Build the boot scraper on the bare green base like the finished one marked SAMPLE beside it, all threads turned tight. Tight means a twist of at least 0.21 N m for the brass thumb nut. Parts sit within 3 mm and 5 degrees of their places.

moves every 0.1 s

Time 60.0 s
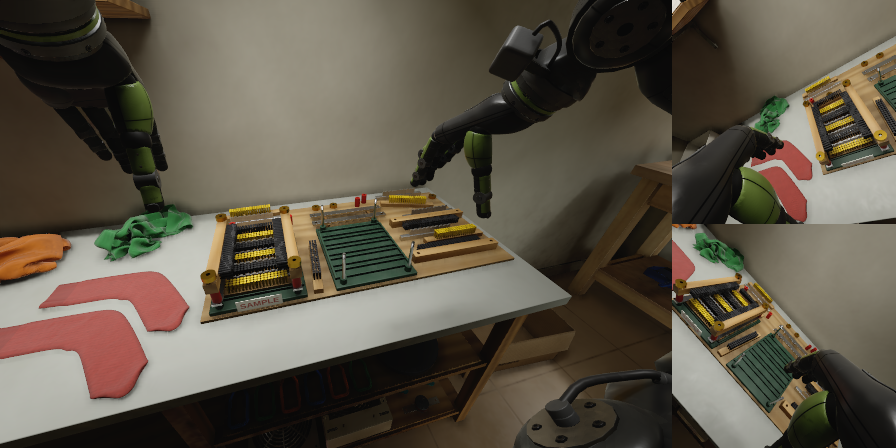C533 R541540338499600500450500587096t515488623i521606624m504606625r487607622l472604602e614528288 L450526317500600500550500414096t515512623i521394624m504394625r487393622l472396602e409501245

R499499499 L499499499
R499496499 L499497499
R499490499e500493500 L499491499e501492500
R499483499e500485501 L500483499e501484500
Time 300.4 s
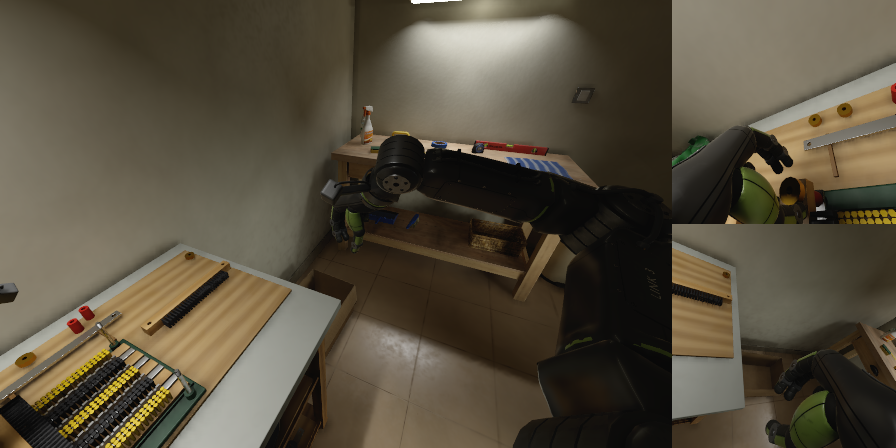C533 R506580360500600499450501587030t515524624i524569625m506569625r490540566l479539559e593546323 L353614297499600500600501496042t516484625i524427626m507427625r490460566l479461560e373560220

Lt498496499
hold
L499499496500497500500t500495499
L496499490500492500500
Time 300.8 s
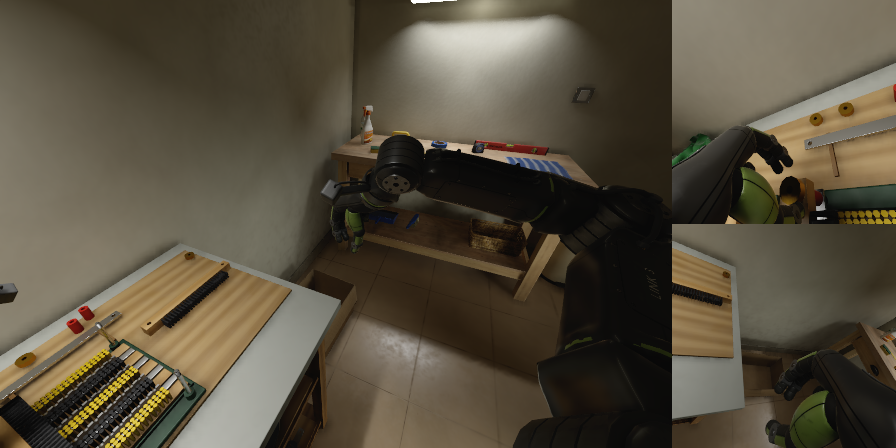C533 R506580360500600499450501587030t515524624i524569625m506569625r490540566l479539559e593546323 L353614297499600499600501497040t515482624i524427626m507427625r490460566l479461560e373560219

L492499487500489500500t500495500
L487499488500489500500t499494500
L484499493500488500500t499492499
L483499498500488500500t501489499
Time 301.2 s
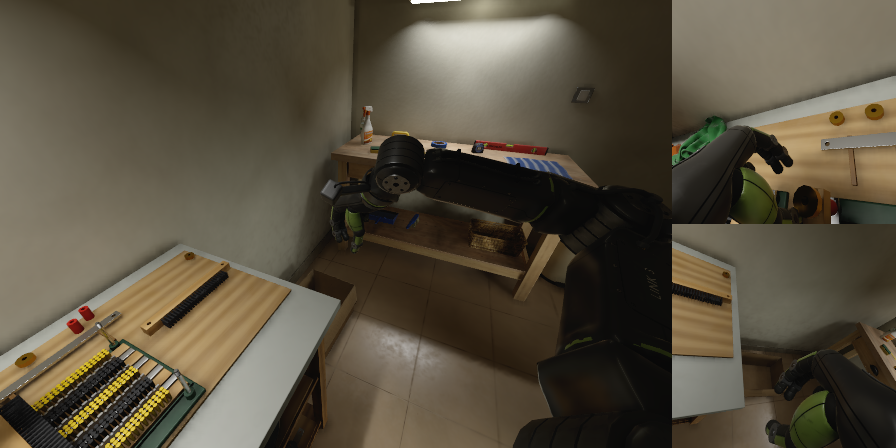C533 R506580360500600499450500587030t515524624i524569625m506569625r490540566l479539559e593546323 L348614293500600499599500516043t509485624i524427626m507427625r490460566l479461560e372561220

L487499504501488500500t505488499
L492499509501488500500t508489499
L500500512500488500500t509495500
L508499512500488501500t508500501
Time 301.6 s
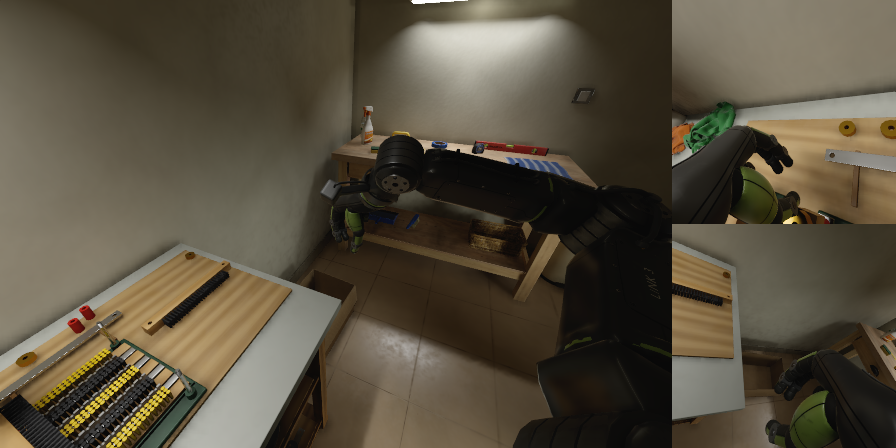C533 R506580360500600499450501587030t515524624i524569625m506569625r490540566l479539559e593546323 L346614296500600499594500533028t516470623i524427626m507427625r490460566l479461560e375562227

L513499508500488501500t504504501
L516499504500489500500t502507501
L518499499500489500500t499510501
L517499494500489500500t496512502
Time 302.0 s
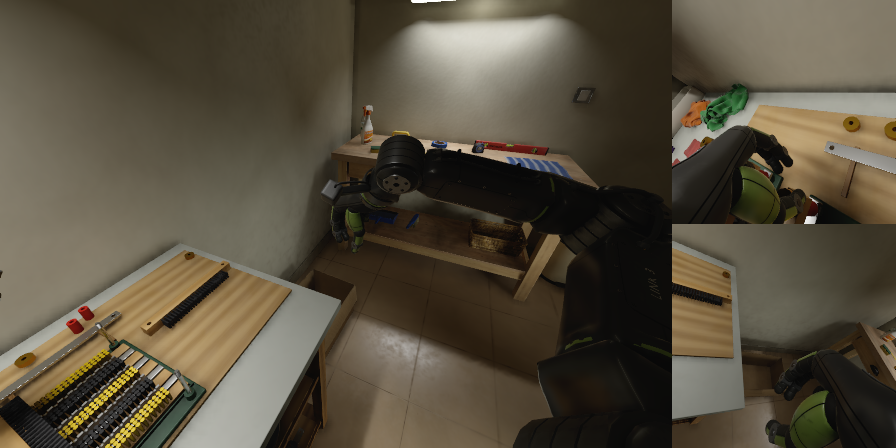C533 R507580360500600499450501587030t515524624i524569625m506569625r490540566l479539559e593546322 L352614297499600500587501549032t523474623i524427626m507427625r490460566l479461560e377563233

L513499489500489500500t494511501e501498504
L508499484500488500500t492508501e499493500
L502499483500488500500t491503500e498490497
L496500483500489500500t492499500e498491498
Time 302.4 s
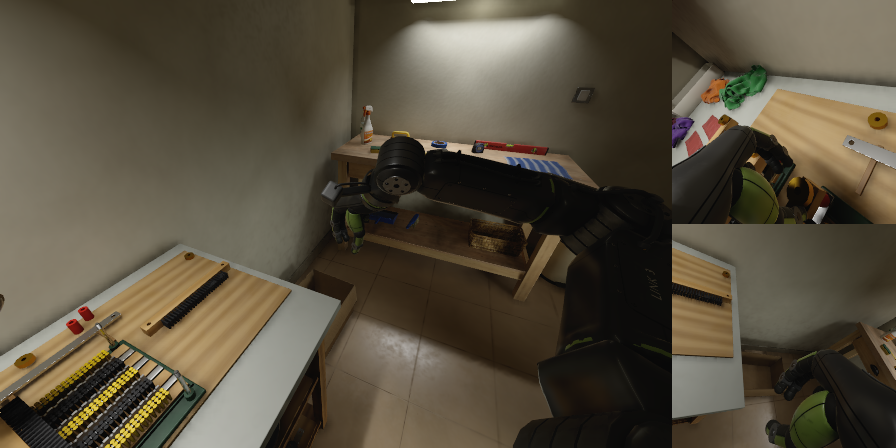C533 R507580360500600499450501587030t515524624i524569625m506569625r490540566l479539559e593545322 L354614292499600500577501564045t514487625i524427626m507427625r490460566l479461560e376560232

L491499486500489499500t496496500e499491499
L487499490500488499500t498493499e500490504
L487499496500488500500t502490499e503492509
Re498499501 L488498502500488501500t507489500e506493515
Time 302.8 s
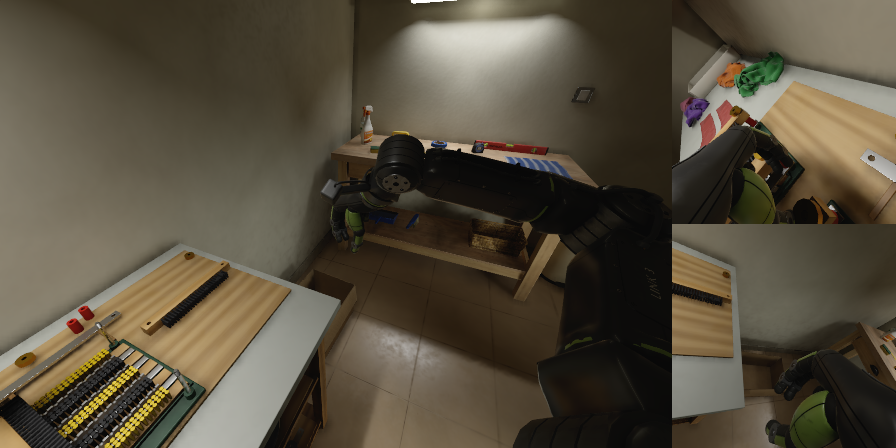C533 R506580360500600499450501587030t515524624i524569625m506569625r490540566l479539559e593546323 L350614289500600499565501576041t503483623i524427626m507427625r490460566l479461560e376557233

L491499507500488501500t512490500e508496520
L496499513501488500500t513495501e511499525
L504500516501488500500t513502501
L511500514500488500500t509507502
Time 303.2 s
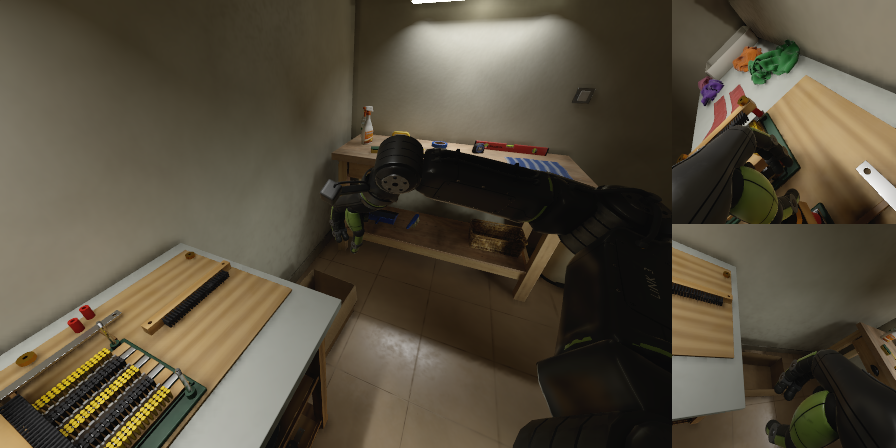C533 R506580360500600499450501587030t515524624i524569625m506569625r490540566l479539559e593546323 L349614293500600500550501586027t518469622i524427626m507427625r490460566l479461560e380555242

Re500499500 L511500511500489500500t505511502e512499521
L506500508500489500500t500512502e513497520
L506498505501489501500t498509501
L514498503500489500500t495502500
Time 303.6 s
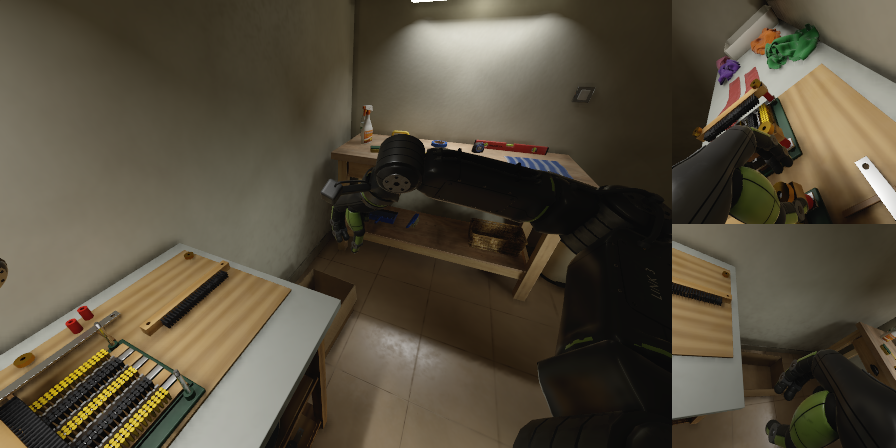C533 R507580360500600499450501587030t515524624i524569625m506569625r490540566l479539559e593545322 L352614297499600500535501594039t520481625i524427626m507427625r490460566l479461560e384555249

L515498501500491500500t495499500
L508499500
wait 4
L500499498
hold
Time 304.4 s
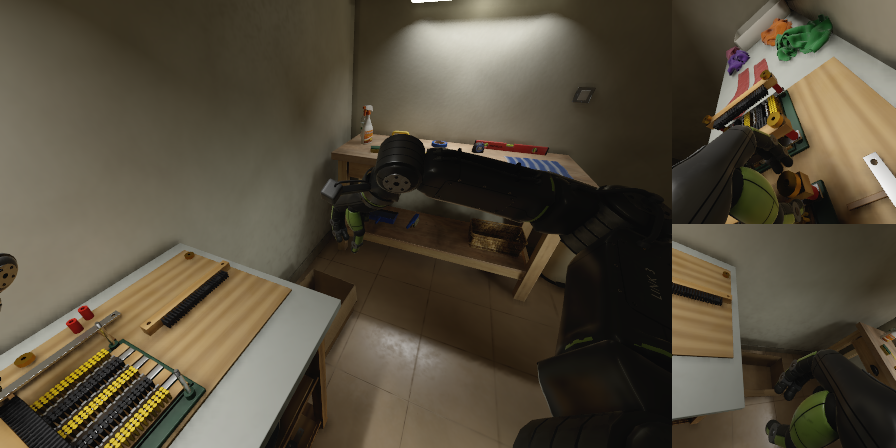C533 R507580360500600499450501587030t515524624i524569625m506569625r490540566l479539559e593545323 L356614297499600499529501596038t516480625i524427626m507427625r490460566l479461560e385555250

hold
L500499498
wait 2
Lt499489500i500511500m500510500e502496503
L501499498t500491498i499505499m500503499l500500499
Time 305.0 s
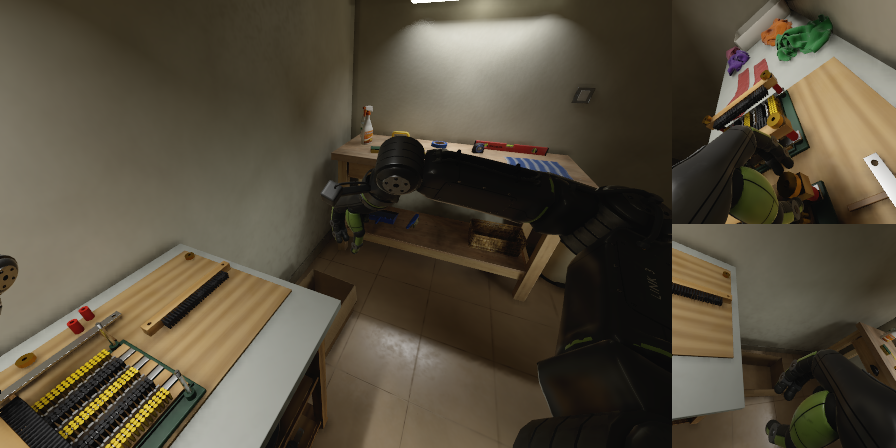C533 R506581360500600499450501587030t515524624i524569625m506569625r490540566l479539559e593546323 L355615297499600499529501596028t515475625i524432626m507432625r490460566l479461560e385556250

Lt500496500i500504500m500503500l500501500
Re499501500 Lt500498500i500502500m500501500e502497502
L501499498500501500500t501485496i499509498m499508498r500500498l500500499
Lt502473491i498514496m499513496r500500497l501500497
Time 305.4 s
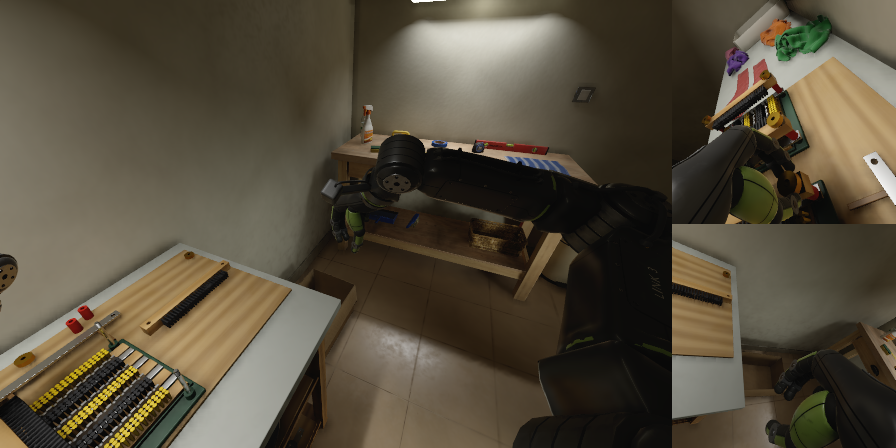C533 R507580360500600499450501587030t515524624i524569625m506569625r490540566l479539559e593545322 L356614297499600500530501595022t516472624i524435625m506434625r490460565l479461559e385553250

Lt503468487i498517494m499515494
L500499498500504500500r500500497l501499497
L500498498500524500500t503468487m500515494r500500497
L500498497500541500500t503470488i497515495m500514494l500500498
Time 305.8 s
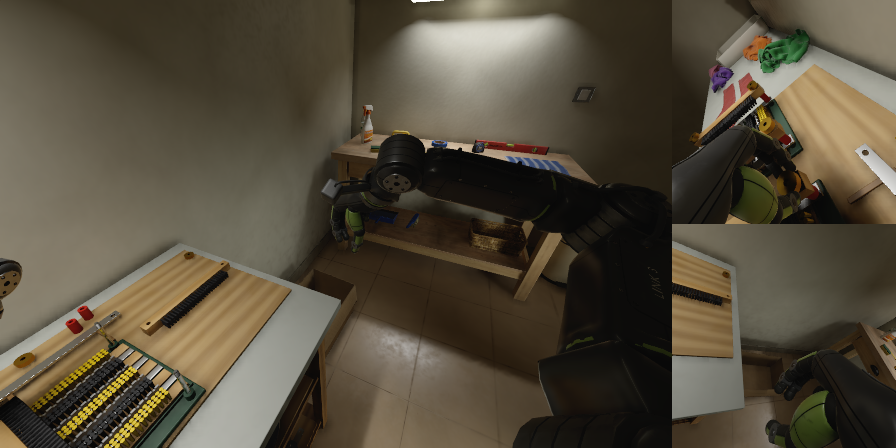C533 R507580360500600499450501587030t515524624i524569625m506569625r490540566l479539559e593545322 L356614297499600499545501589020t516471624i525437625m506435625r490460561l479460555e383552247

L500498497500530500500t502472489i497514495r500500497l500500498
L500498498500511500500t501474490i497512496m500512495l500500498
Lt500476491i497511496m500510496r500499497l500499498
Lt499478493i498511497m500509497l500499498
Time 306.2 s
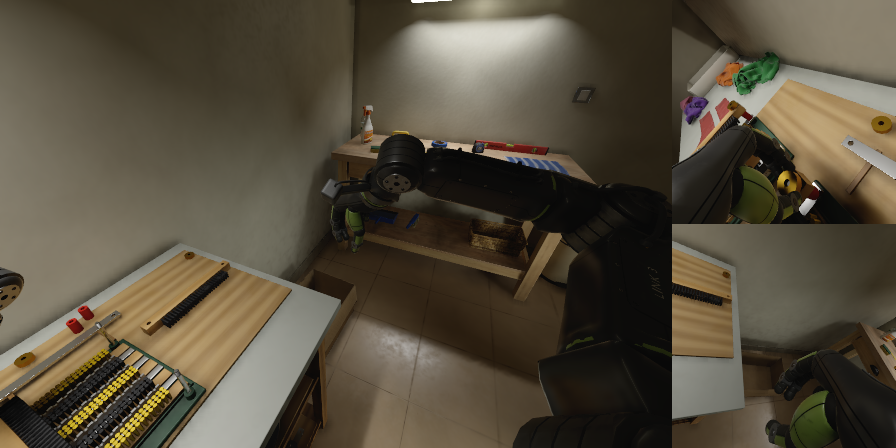C533 R507580360500600499450501587030t515524624i524569625m506569625r490540566l479539559e593545322 L356614297499600500567501574021t517471624i524436625m506435625r490460558l479460553e381550242

L500498498500503500500t499479493i498510497e500497500
L500498498500524500500t499480493m500509497r499499499l500499499e493492483
L500499497500546499500t499480494m500508497l500499499
L499499497500556499500t499481494i499509497r500499499e484492455
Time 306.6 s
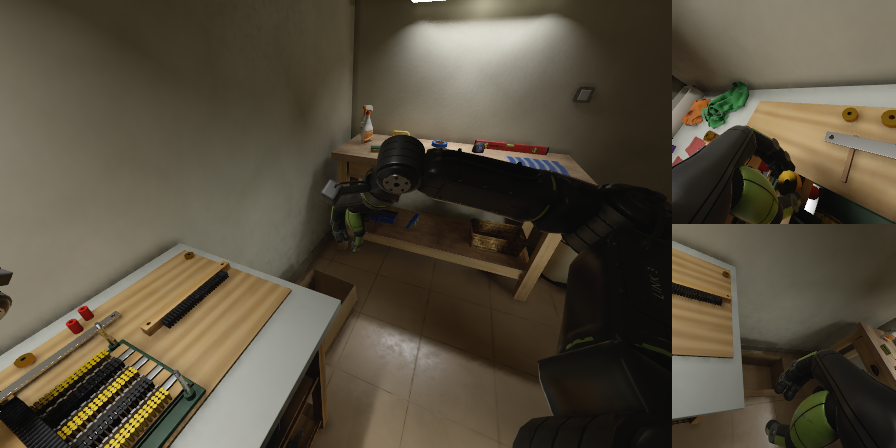C533 R507580360500600499450501587030t515524624i524569625m506569625r490540566l479539559e593545322 L356614297500600499593500536021t516472624i524436625m507435625r490459557l478459551e377548234

Re498503502 L499499497500554500500r500499499
L500499497500534500500r500498499
hold
L500499498500502500500
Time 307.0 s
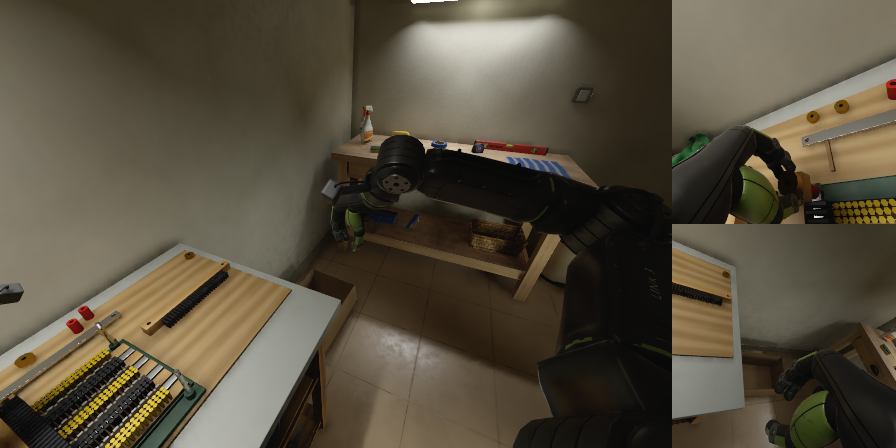C533 R507580360500600499450501587030t515524624i524569625m506569625r490540566l479539559e593545323 L356614297500600499600500495021t517471624i525436625m507435625r490457556l478458551e374546222

Lt498479493i498510497m499509496
L499498497501504500500
L499499497501524500500e496500478
L499499497500544500500
